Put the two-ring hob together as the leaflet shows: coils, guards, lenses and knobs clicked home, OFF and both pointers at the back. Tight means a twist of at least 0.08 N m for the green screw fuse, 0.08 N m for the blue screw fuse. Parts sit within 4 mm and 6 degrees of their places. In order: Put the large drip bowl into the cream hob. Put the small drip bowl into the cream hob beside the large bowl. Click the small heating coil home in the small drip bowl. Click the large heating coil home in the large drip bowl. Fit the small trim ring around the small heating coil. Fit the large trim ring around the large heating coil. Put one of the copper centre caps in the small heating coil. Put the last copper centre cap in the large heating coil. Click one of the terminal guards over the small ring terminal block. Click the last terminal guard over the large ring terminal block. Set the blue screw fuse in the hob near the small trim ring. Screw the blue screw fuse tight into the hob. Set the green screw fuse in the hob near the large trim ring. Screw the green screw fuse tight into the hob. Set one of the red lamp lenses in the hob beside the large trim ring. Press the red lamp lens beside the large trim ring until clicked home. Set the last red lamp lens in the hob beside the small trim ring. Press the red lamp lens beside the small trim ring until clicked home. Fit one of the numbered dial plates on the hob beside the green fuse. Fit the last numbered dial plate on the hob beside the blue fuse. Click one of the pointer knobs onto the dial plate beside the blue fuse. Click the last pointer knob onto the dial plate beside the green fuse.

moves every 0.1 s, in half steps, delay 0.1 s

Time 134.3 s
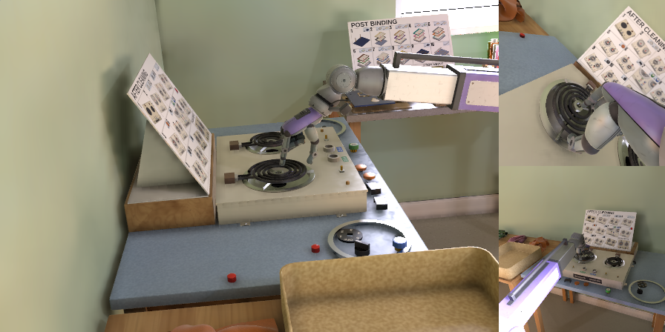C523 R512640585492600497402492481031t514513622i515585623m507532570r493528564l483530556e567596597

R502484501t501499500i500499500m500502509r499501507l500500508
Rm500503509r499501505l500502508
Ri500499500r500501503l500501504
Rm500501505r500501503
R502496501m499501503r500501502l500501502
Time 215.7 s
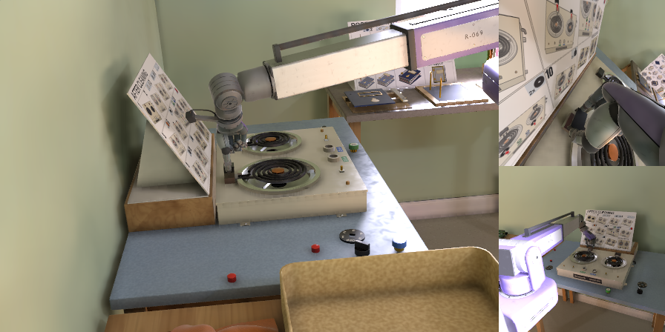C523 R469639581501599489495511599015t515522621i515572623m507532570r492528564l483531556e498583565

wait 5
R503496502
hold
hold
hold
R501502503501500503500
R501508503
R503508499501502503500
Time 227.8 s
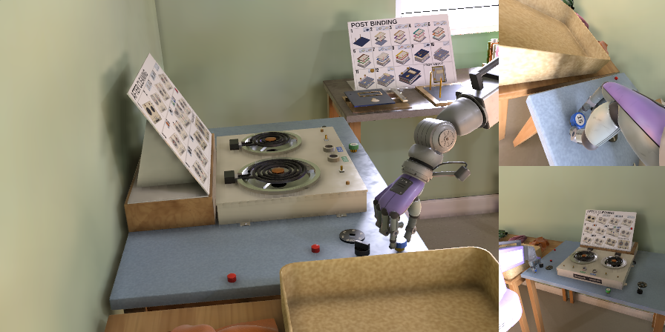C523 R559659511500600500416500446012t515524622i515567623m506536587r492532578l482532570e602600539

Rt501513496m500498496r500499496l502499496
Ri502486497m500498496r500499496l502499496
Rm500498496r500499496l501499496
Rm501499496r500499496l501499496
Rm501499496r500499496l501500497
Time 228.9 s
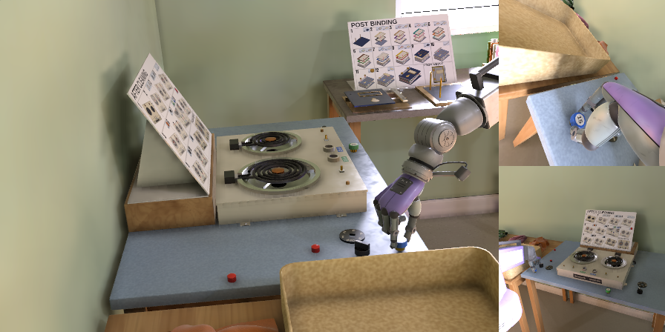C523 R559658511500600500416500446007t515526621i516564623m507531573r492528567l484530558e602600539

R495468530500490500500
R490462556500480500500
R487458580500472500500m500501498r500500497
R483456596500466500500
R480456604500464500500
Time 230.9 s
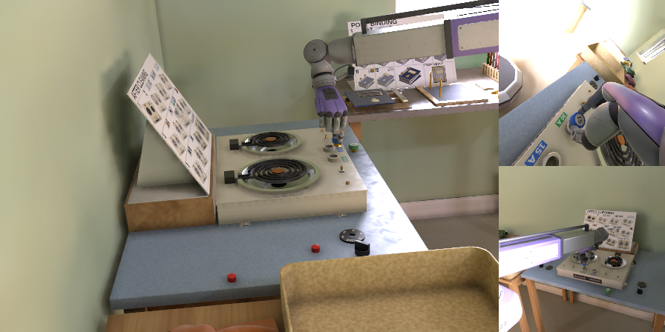C523 R540634607500600499521499402008t516525622i516564623m507532570r492529564l483531557e556581624

R486514577503472499500t500514496
R490518548503482499500
R496518524
hold
hold
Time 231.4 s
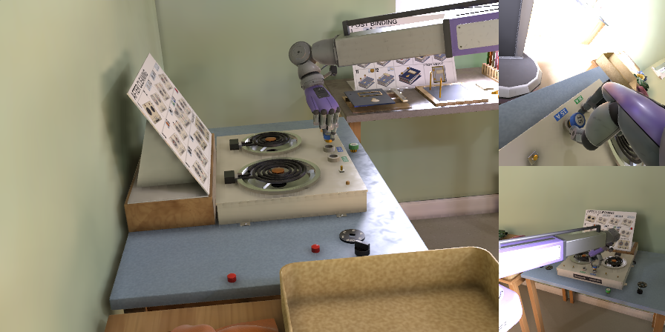C523 R537638621500600499538499407008t516525622i516564623m507533570r492529564l483531557e546584637

R503498499501498498500
hold
hold
hold
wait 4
R500502496499500502500
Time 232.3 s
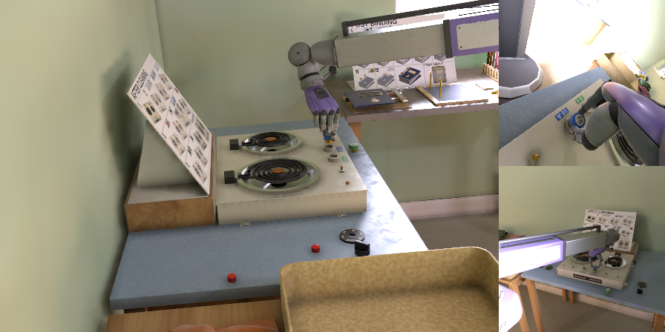C523 R537638621501600500539500408008t516525622i516564623m507533570r492529564l483531557e546584636

R499508494
R500512496498500503500
R499514497
R501512498
R501508498500510500500
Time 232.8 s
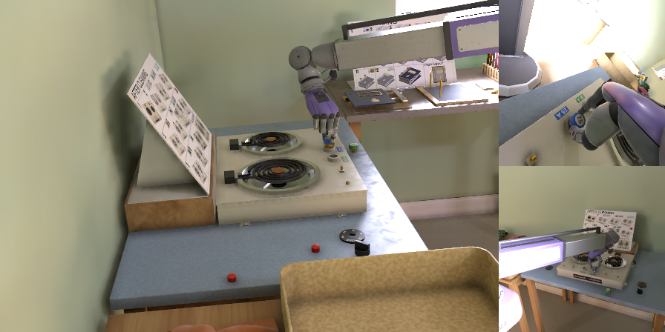C523 R537640620499600499539499408008t516525622i516564623m507533570r492529564l483531557e546586636

R503502499500550500500
R501502498500594500500
R500502500499622502500
R500502500499628502500
R500502500499630502500
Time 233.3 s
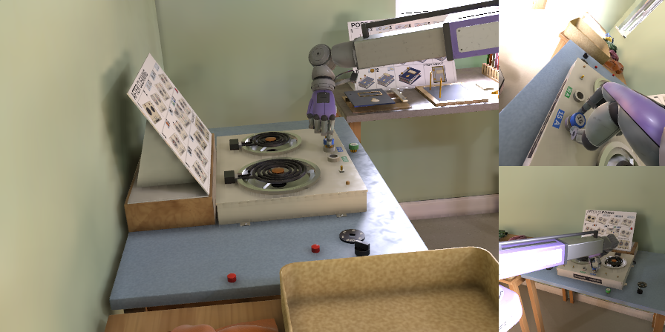C523 R536642620499600500476499403008t515525622i516564622m507533570r492529564l483531557e560587638

R500502500499630502500
R500502500501628503500
R502502501502628501500
R502500501501616503500t504514497
R502500501501606503500
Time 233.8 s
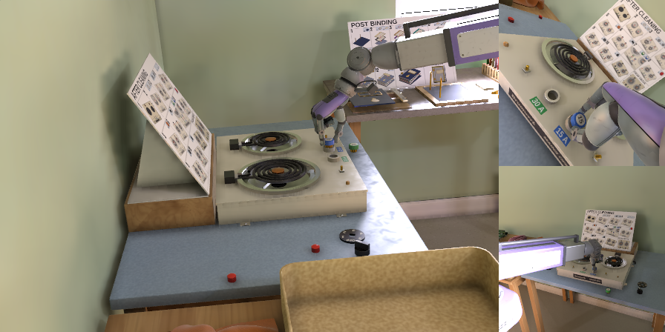C523 R536642620500600501402500478008t514526621i516565623m507533570r492529564l483531557e584586623

R502502501501602503500
R500502500502600501500
R501502498502598501500
R501502498502608501500
R502502501502620501500
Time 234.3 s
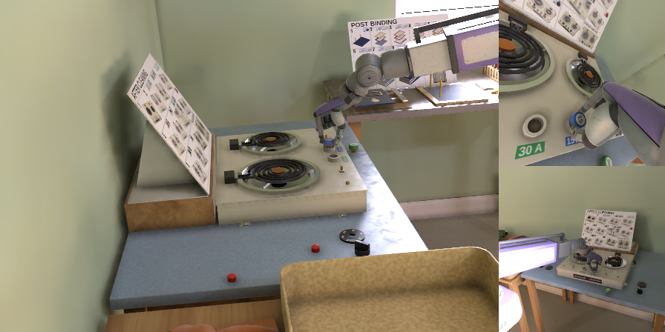C523 R536642620500600500420500560007t515527622i516565623m507533570r492529564l483531557e585586604

R502502501503626499500t503511497
R502502501501630498500
R502502501501630498500
R503502499501630498500
R503502499499630497500
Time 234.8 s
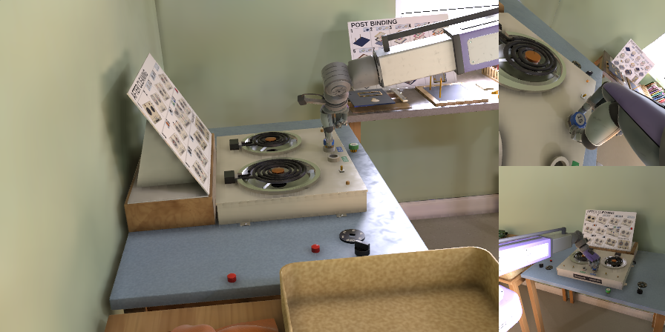C523 R536642621500600500517500599007t516526622i516565623m507533570r492529564l483531557e563587591

R503502499499626497500
R501500498499590497500
R500500500499540497500
hold
R502500501500502500500
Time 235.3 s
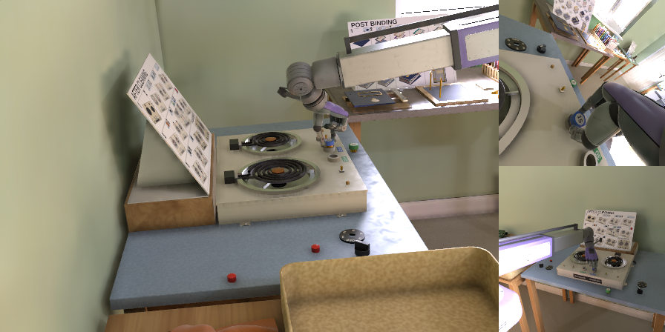C523 R537642621501600500578499563007t516526622i516565623m507533570r492529564l483531557e542588597

hold
hold
R498498499500496500500t501507498i501491498r500500499
R499498497499486502500t500501500i500498500r500500499l500500501
R499498497499450502500t500499500i500501500r499500500l499500500
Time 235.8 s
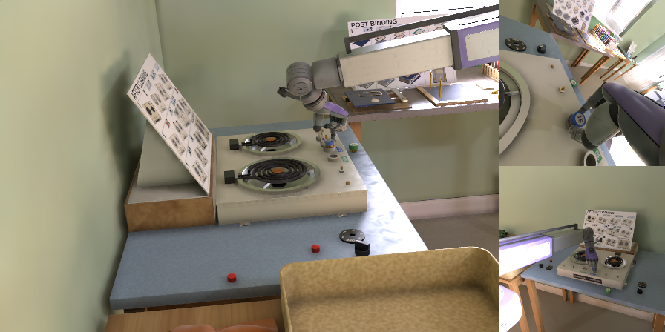C523 R537642621501600500578499563008t516526622i516565623m507533570r492529564l483531557e542588597

R500498500499410502500r499500500l501500500
R500498500499382502500t500498500r500500499l501500500
R500498500499372502500t500498500i501500500r501500500l501500500
R501498498501370503500t500495500i501503500
R503498499501370503500t499496500i500505500m500500503r500501504l500501504
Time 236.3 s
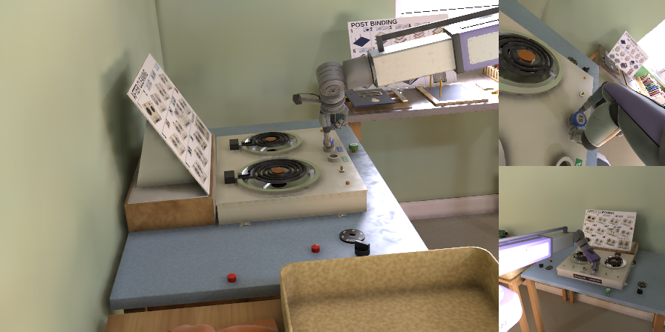C523 R536642620501600499503501600011t516524622i516569623m507533570r492529565l483531556e560587591

R503498499501372503500i500506499m500502511r499501506l500500505
R503496499501374503500i499504499m500501508l500501510
R502496501500380504500t499500500m499503511r499500506l500500505
R503496502500390504500i499500500m499502507r500500505l500501508
R502496504498396503500m499502507r500501504
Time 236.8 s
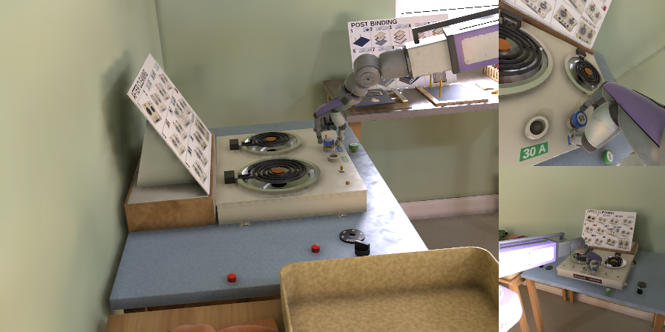C523 R536642620502600500419502558018t516521622i515574623m507534579r492530572l483531564e584586602

R501498503499398502500m500501504r500501503l500501506
R499498502498396503500r500501502l500501502
R500498500498388503500l500501502
R502496501497378501500m500501501r500501501
R499496502497372501500
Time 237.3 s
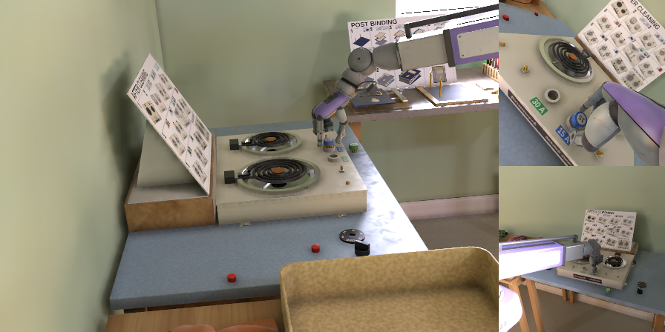C523 R536642620501600501404501472019t515521622i515574623m506536586r492531578l482532569e585586622

R499496502497372501500t500501500i501492499
R500498500497370501500t500505500i501489499l500500501
R502498501498370499500i501491499
R502498501497370498500i500498500
R502496501497380498500t500504500i500503500
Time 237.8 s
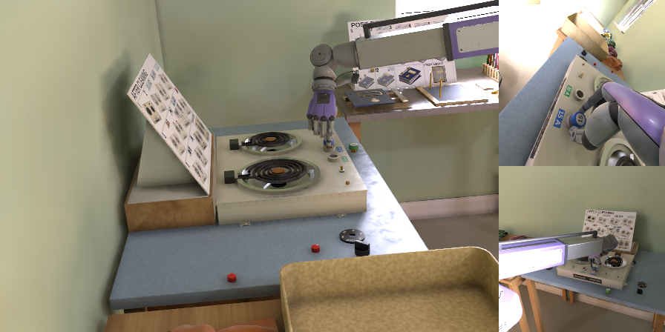C523 R536642620499600501493501400012t515525622i515567623m506537587r492532579l482532571e561587638

R502498501498420499500t500503499i500498500r500500499
R500498500499474497500t500508498i501491499m500498496r500499496l501500497
R503500499499540497500t501513496i502485497l502499496
R502500501501592498500t501514496m500498496r500499496
R502498501500620500500t501516496i502484497m500498496r500499496l502499496
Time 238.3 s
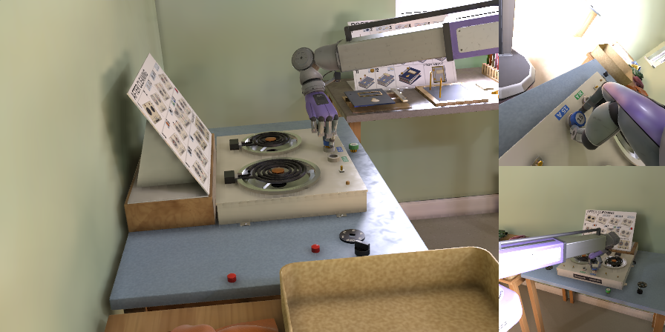C523 R536642620500600500527500404009t515527622i515566623m506535584r492531576l482532568e548588637

R502498501500628500500m500498496r500499496l501499496
R502498501499628502500i502485497m500499496r500499496
R503498499502630501500m500499496r500499496l501499496
R503500499502630501500t503516495m500499496r500499496l501500496
R504500500502628501500t504517495m500499496r500499496
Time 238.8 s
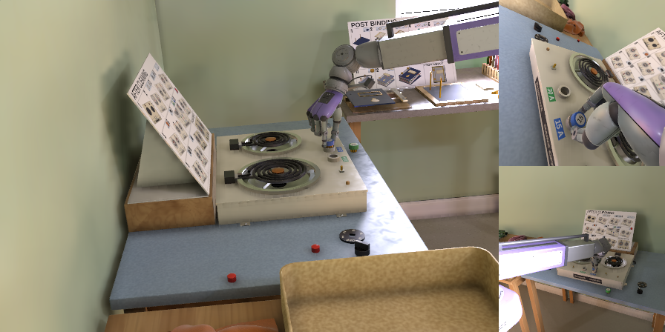C523 R536642620502600500421501439007t513527622i516565623m506533578r492529571l484530562e575587632

R504498500501618503500m501499496r500499496l500500498
R503498499503608502500m501499496r500499496l500500498
R503498499503602502500
R504500498502602501500t504516495m500500497r500500496l500501499
R504500498502604501500
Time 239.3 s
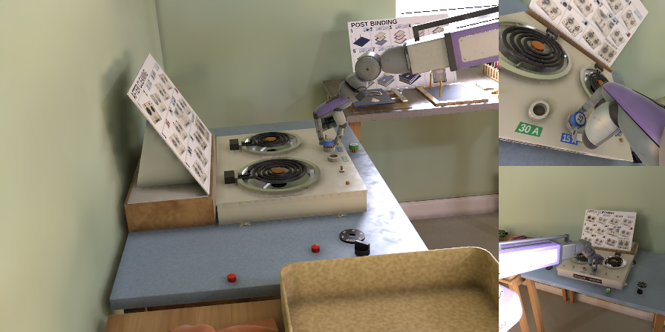C523 R536642621501600499405501531006t514527622i516566623m507532573r492528566l483530558e587586611

R502500497503614499500
R501500498503622499500m500501498l501500500
R501498498503628499500
R501498498503628499500
R501498498502628497500
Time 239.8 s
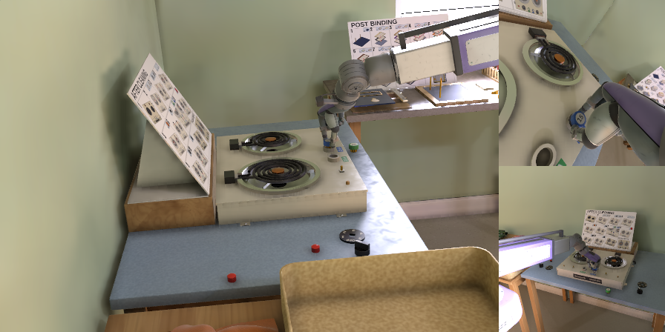C523 R536642621499600499477501597007t515528622i516566623m507533570r492528564l483531557e574587594

R499498497502628497500
R499500497499630497500
R499498497499620497500
R498498499499578497500
R498498499499532497500
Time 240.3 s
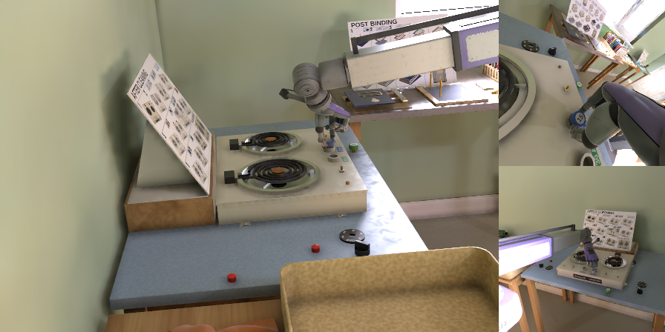C523 R537643620499600500569501573007t516528622i516566623m507533570r492528564l483531556e546588595

hold
hold
R500496500500496500500t502512497i501488498
R498496499500486500500t501504499i500496499
R498496499500450500500t500499500i500501500r499500500
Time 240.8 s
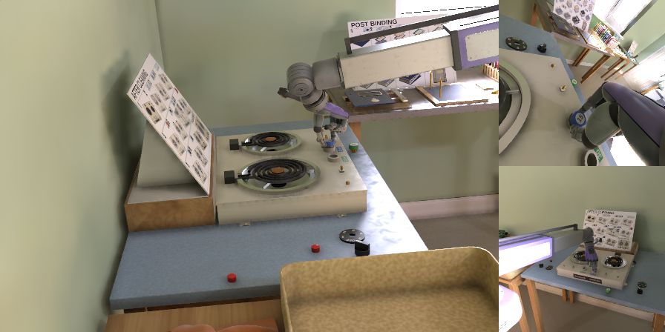C523 R537642620500600500577500564007t516527622i515566623m507533570r492528564l483531556e542588597

R500496500500408500500r500500499
R500496500500382500500i501500500r501500500
R500498500500372500500t500499500r501500500
R501498498499372502500t500497500i500502500
R503498499499370502500t500494500i500506500m500500504r499500503l500500502
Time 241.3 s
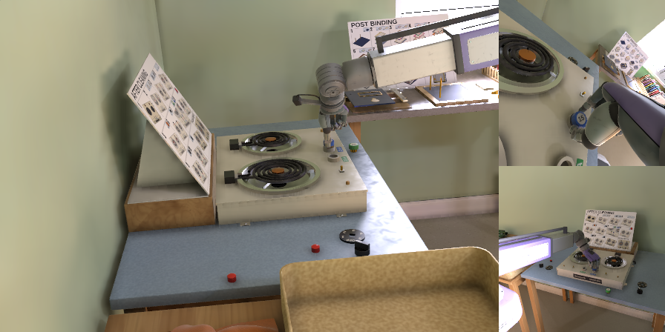C523 R536643620501600499504501600010t516526622i516569623m507533570r493528565l484531557e560587591

R503496499501370503500i500507500m500501506l499500508
R502496501501372503500t500497500i500504500m499502511r499502507l499500507
R502496501500382504500m499501506r499501506l499501510
R503498502500388504500i499499500m499500507
R502498501499396502500m500501506r499501503
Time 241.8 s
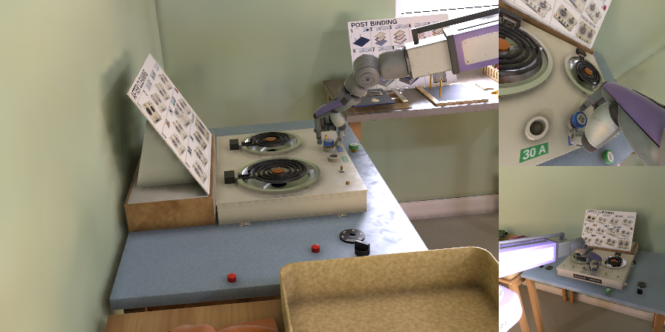C523 R536642620502600500419502559019t516521622i516575623m507534579r492529572l482531564e584586602

R501498503499398502500r500501503
R501498503499396502500r500501503l501501502
R501498503498388503500m500501502r500501503l501501502
R500496500497376501500m500501502l500501502
R500496500497372501500
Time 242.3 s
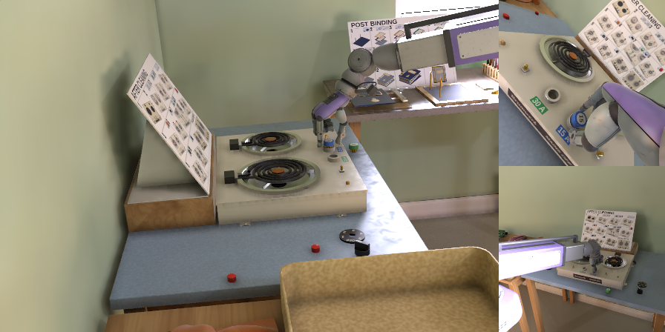C523 R536643620501600501407501462019t515521622i515574623m507535585r492531577l482532569e584587622

R500496500497370501500t499501500i500492499
R499498502496370500500t500505500i501489499
R499498502497372498500i501491499
R500498500498370499500t500504500i500497500
R502498501498378499500t500504500i500503500
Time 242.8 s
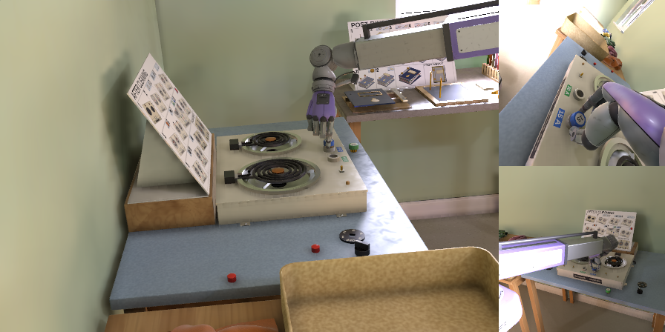C523 R536642620499600501493501400012t515525622i515567623m507536587r492531578l481532570e561588638

R502498501498420496500t500503499i501499500r500500499l501500500
R500498500499472497500t500509498i501492499m500499497r500499496l501500498
R503498499501542498500t501513496i502485497m500498496l502499496
R503498499500594500500m500498496r500499496
R502498501500622500500t501515496i502485497m500498496r500499496l502500496
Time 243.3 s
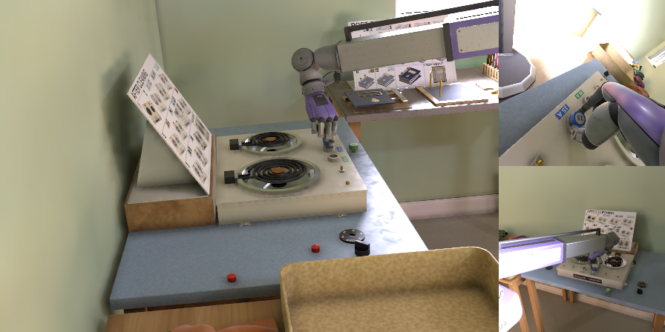C523 R536643620500600501518501402009t515527622i515566623m507535584r492531575l482532567e548588637

R502498501500626500500t502516495m500498496r500499496l502499496
R502498501499630502500m500498496r500499496
R503498499501628503500m500499496r500499496l501499496
R503498499502628501500m500499496r500499496l500499496
R503498499502628501500m500499496r500499496
